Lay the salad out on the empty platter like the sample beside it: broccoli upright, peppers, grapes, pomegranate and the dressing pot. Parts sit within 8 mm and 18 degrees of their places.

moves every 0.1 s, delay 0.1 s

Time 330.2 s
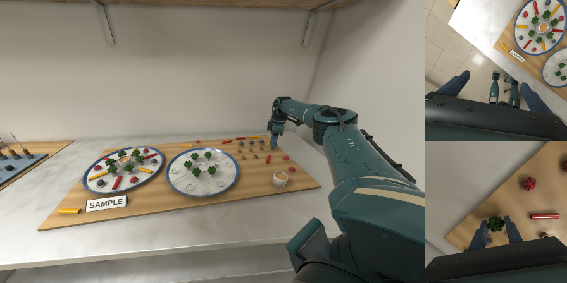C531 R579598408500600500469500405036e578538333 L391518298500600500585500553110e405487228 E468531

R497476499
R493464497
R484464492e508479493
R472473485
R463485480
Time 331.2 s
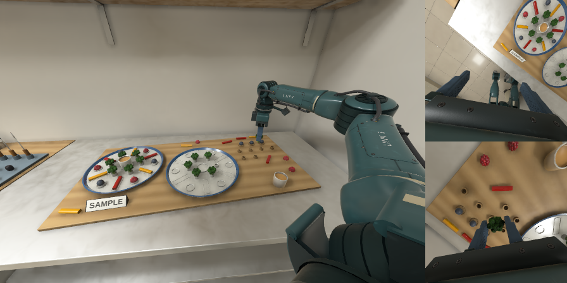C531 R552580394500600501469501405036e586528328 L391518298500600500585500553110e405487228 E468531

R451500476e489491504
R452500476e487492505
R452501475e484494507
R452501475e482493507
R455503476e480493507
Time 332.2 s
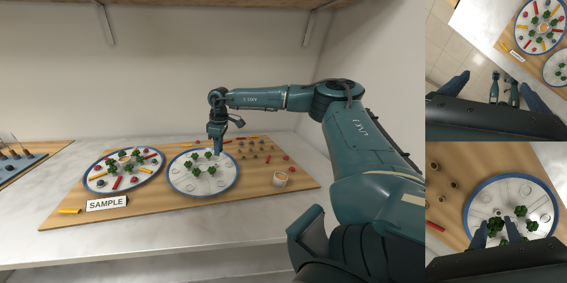C531 R506582370500600500469500405036e570522333 L391518298500600500585500553110e405487228 E468531

hold
hold
hold
hold
R500508500
R500516500
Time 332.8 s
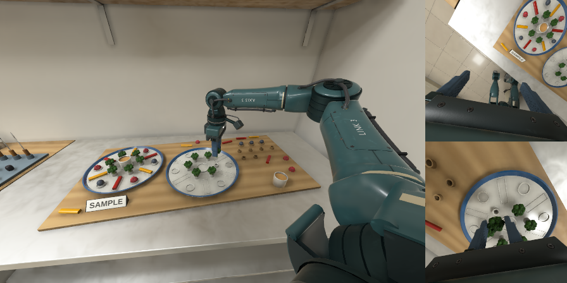C531 R504583370500600500469500405036e570522333 L391518298500600500585500553110e405487228 E468531

R501523500
R501526500
R500521500
R500513500
hold
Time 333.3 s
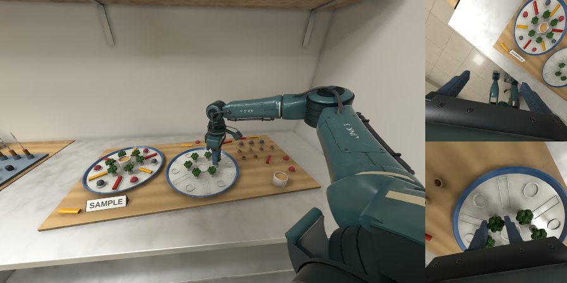C531 R505594370500600500469500405036e569526335 L391518298500600500585500553110e405487228 E468531

R500501500
hold
hold
R500500500500500500508
hold
hold
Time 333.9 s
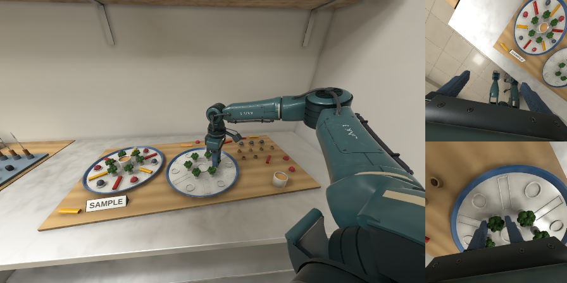C531 R505595370500600500469500405043e569527335 L391518298500600500585500553110e405487228 E468531

hold
R500497500
R500492500
R500485500
R500478500e500489497
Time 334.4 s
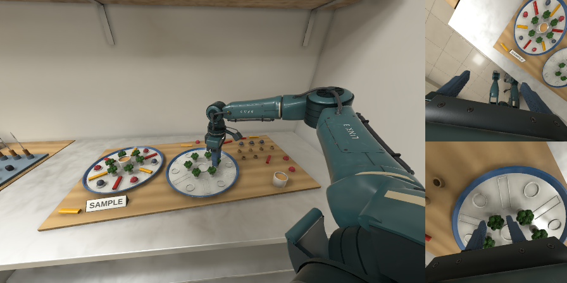C531 R505593370500600500469500405044e569526335 L391518298500600500585500553110e405487228 E468531

R500477500
R500483500
R500491501
hold
R499499500
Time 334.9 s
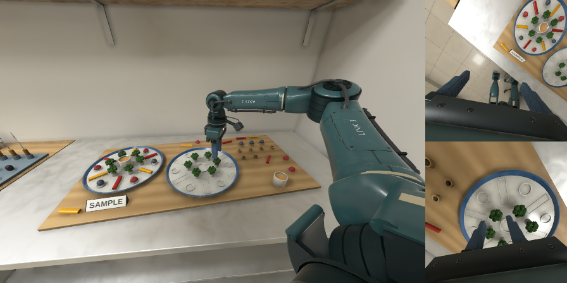C531 R505584370500600500469500405044e570522334 L391518298500600500585500553110e405487228 E468531

hold
hold
B499499504
B498497515
B497494530
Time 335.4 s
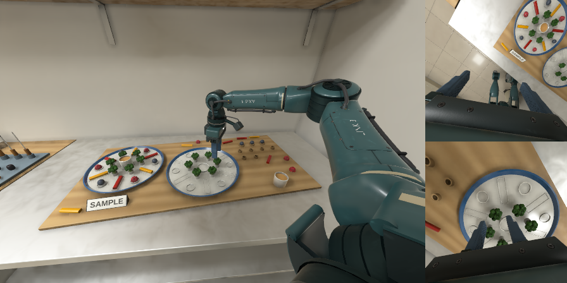C531 R504584370500600500469500405044e570522333 L391518298500600500585500553110e405487229 E468531

B495491545
B494489557
B493488565
B493487568
B493487568
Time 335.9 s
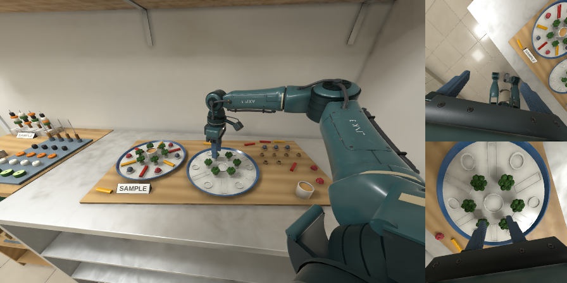C531 R504584370500600500469500405044e572522332 L391518298500600500585500553110e404487231 E468531

B493487564
B494489556
B496492544
B497495529
B498497513
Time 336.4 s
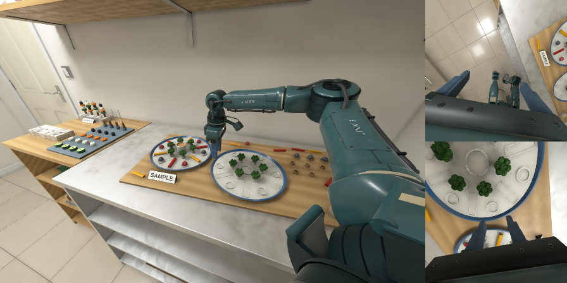C531 R504584370500600500469500405044e570522333 L391518298500600500585500553110e405487229 E468531

hold
hold
hold
hold
hold
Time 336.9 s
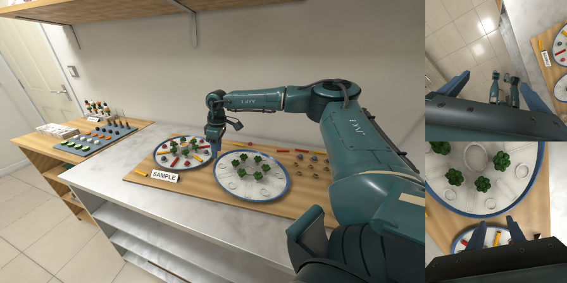C531 R504584370500600500469500405044e570522334 L391518298500600500585500553110e405487228 E468531

hold
E495501
E476502
E451503
E435504
E440503
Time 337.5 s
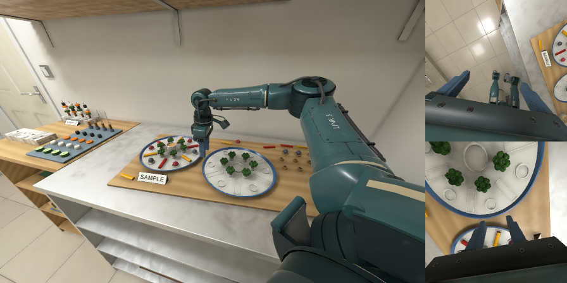C531 R487584369500600500481500402044e556522341 L383518284500600500577500563110e406487217 E461531

hold
hold
hold
hold
hold
hold
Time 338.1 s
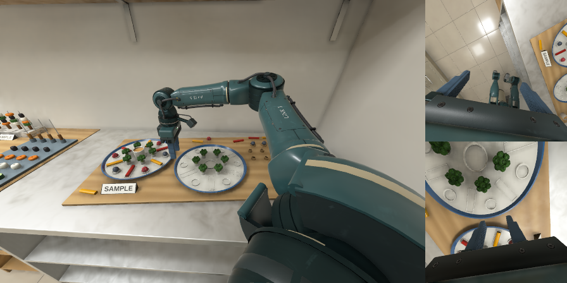C532 R463583365500600500498500400044e536522349 L375517263500600500566500576110e409487201 E451532

hold
R507500505500500500478
R516501512500499500500
R528502521500497500500
R538502529500496500500
R544502533500495500500
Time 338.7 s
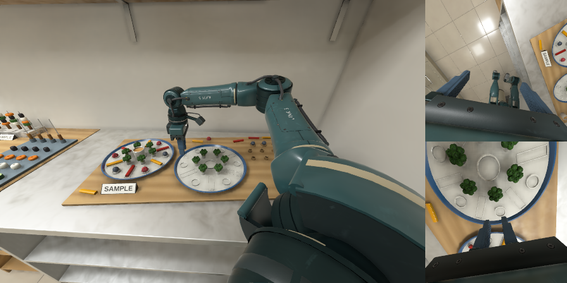C532 R472584371500600500501500400022e541523349 L375517263500600500566500576110e409487201 E451532

R545502534500494500500
R545502534500494500500e525507496
R545502534500494500500
R545503533500495500500
R545503534500496499500
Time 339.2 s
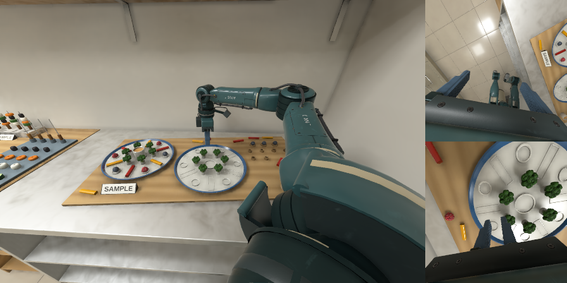C532 R497585390499600500511500401022e557529347 L375517263500600500566500576110e409487201 E451532

R545504534500495499500
R544505534500495500500
R545508533501495500500
R544510533501494499500
R540513530500494499500
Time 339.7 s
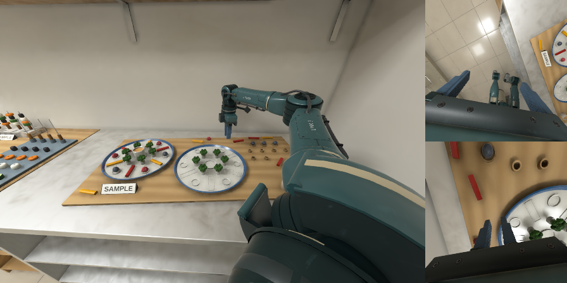C532 R521589409500600500520500402022e563533346 L375517263500600500566500576110e409487200 E451532

R534514527500494500500
R525512519
R515510512
R506505506
hold
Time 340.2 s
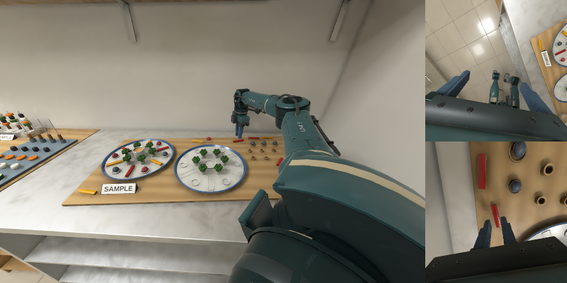C532 R535595420500600499527500404022e558536348 L375517263500600500566500576110e409487200 E451532

hold
hold
hold
R501508498
R501515497
R501516498
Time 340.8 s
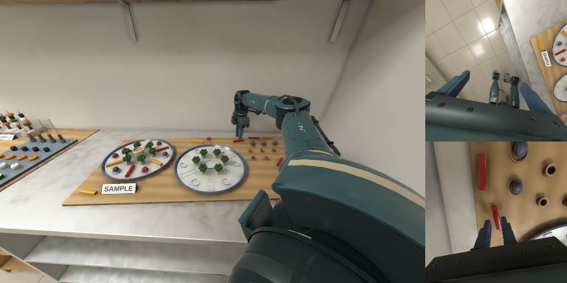C532 R536597419500600500526500404022e558537348 L375517263500600500566500576110e409487201 E451532

R500512499
R500507500
hold
hold
hold
R500499500500500499497
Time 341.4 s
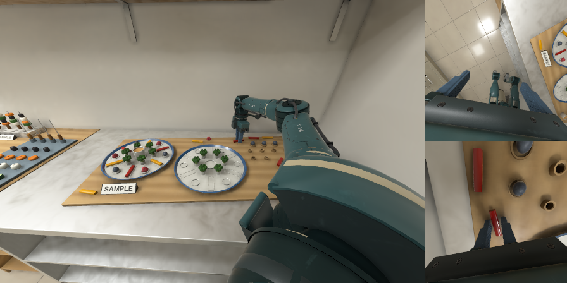C532 R536602419500600500526500404022e558539348 L375517263500600500566500576110e409487200 E451532

R500500500500500499496
hold
R500500500500500500497
hold
R500500500500500500497
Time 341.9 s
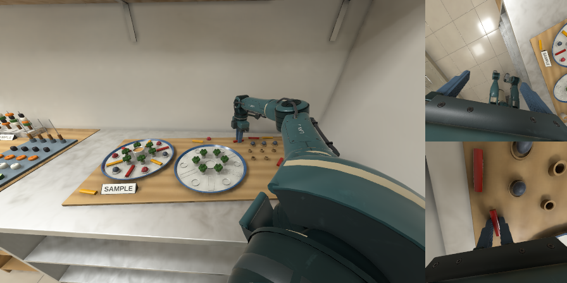C532 R536602419501600500526500404015e558539348 L375517263500600500566500576110e409487200 E451532

R500500500
hold
R500496500
R499490500
R499480498500498500500
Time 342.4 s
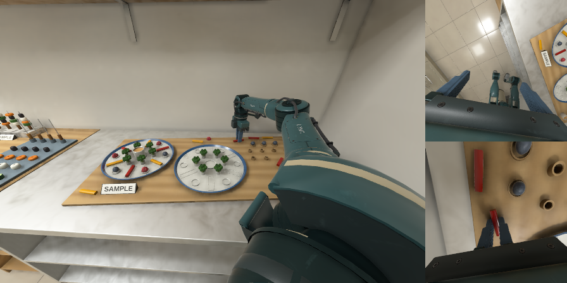C532 R536600419501600500526500404013e558538348 L375517263500600500566500576110e409487200 E451532

R498469495500495500500
R494466487500493501500
R490471478500492500500
R486481469500491500500
R482492461500491500500
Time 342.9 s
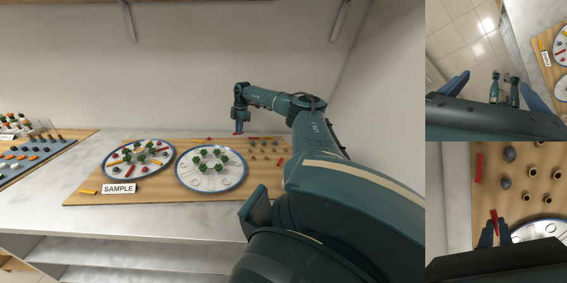C532 R533585412500600501537500407013e565535345 L375517263500600500566500576110e409487200 E451532

R481499457499492500500
R480502455499492500500
R481503458499493500500
R484505463499494500500
R488506471499496501500
